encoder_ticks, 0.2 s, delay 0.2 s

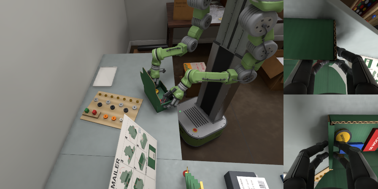R joints -14 -23 48 81 35 -109 -42, 478 -105 46, 27 5 -96, -1 100 5, 8, tips 19 -13 146, 18 11 147, -18 10 147, -18 -14 147. L joints -23 -31 24 106 144 67 97, 475 103 48, 71 -2 -71, 2 100 0, 8, tips 19 13 146, 18 -11 147, -18 -11 146, -18 13 147. Torso joints 707. Base. Camera 819 651 852, -22 -64 -73, -91 40 -8
1894,1782,2589,2975,2441,805,1575,8,19,-13,146,18,11,147,-18,10,147,-18,-14,147,1790,1695,2318,3249,3685,2805,3157,8,19,13,146,18,-11,147,-18,-11,146,-18,13,147,707,0,0,2048

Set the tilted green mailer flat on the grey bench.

1894,1782,2590,2975,2441,805,1575,38,19,-28,147,18,28,146,-18,27,146,-18,-28,146,1790,1695,2319,3249,3685,2807,3156,39,19,28,147,18,-28,146,-18,-27,147,-18,29,146,708,0,0,2048
